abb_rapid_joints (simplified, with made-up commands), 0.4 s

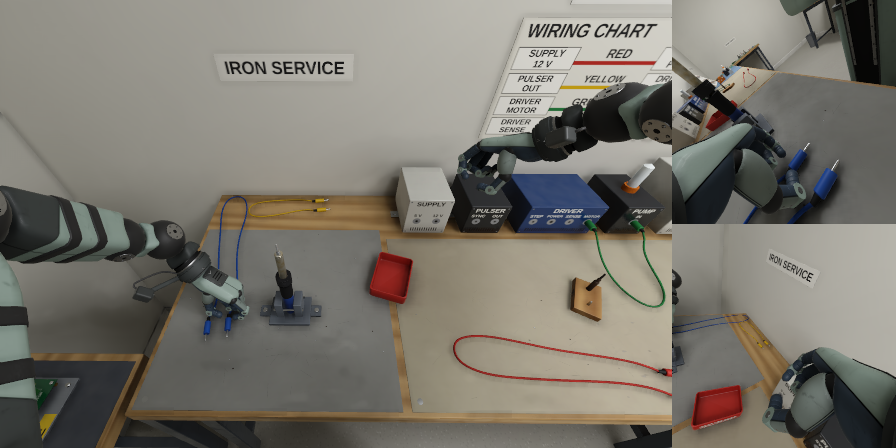R joints 146 48 39 86 32 -46 -46, 541 -235 255, -19 40 -90, 90 43 0, 12, tips 14 22 90, 15 57 92, 5 37 62, -9 33 55. L joints 128 23 -2 97 -26 -52 -92, 418 220 11, -23 3 -97, 12 99 0, 12, tips 14 -22 91, 14 -56 92, 6 -37 63, -8 -34 56. Torso joints 636. Base. Head 0 45. Camera 136 -1 570, 70 0 -71, 0 -100 0
T_ROB_R: MoveAbsJ [145.6,47.6,39.1,85.7,32.2,-46.1,-45.8], v10, fine, tool0;
T_ROB_R: g_MoveTo 11.8;
T_ROB_R: Set_thumb [14.1,22.2,90.3];
T_ROB_R: Set_index [14.6,56.7,91.7];
T_ROB_R: Set_middle [5.2,36.6,62.3];
T_ROB_R: Set_ring [-8.8,33.4,54.9];
T_ROB_L: MoveAbsJ [127.5,23.5,-2.3,97.0,-26.5,-52.1,-92.3], v10, fine, tool0;
T_ROB_L: g_MoveTo 11.8;
T_ROB_L: Set_thumb [14.4,-22.2,90.5];
T_ROB_L: Set_index [14.3,-56.5,91.7];
T_ROB_L: Set_middle [5.5,-36.6,62.5];
T_ROB_L: Set_ring [-8.5,-34.0,55.5];
Set_torso [636.1];
Set_base [0.0,0.0,0.0];
Set_head [0.0,45.1];

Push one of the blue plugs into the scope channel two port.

T_ROB_R: MoveAbsJ [145.5,47.6,39.1,85.6,32.2,-46.1,-45.8], v10, fine, tool0;
T_ROB_R: g_MoveTo 12.1;
T_ROB_R: Set_thumb [13.6,22.6,90.8];
T_ROB_R: Set_index [14.4,57.2,91.4];
T_ROB_R: Set_middle [5.2,36.7,62.5];
T_ROB_R: Set_ring [-8.8,33.8,54.5];
T_ROB_L: MoveAbsJ [125.4,23.2,-2.6,97.6,-26.7,-49.8,-93.8], v50, fine, tool0;
T_ROB_L: g_MoveTo 11.9;
T_ROB_L: Set_thumb [14.4,-21.5,90.5];
T_ROB_L: Set_index [14.7,-56.0,91.4];
T_ROB_L: Set_middle [5.5,-36.7,62.7];
T_ROB_L: Set_ring [-8.4,-34.0,55.6];
Set_base [0.0,-0.1,0.0];
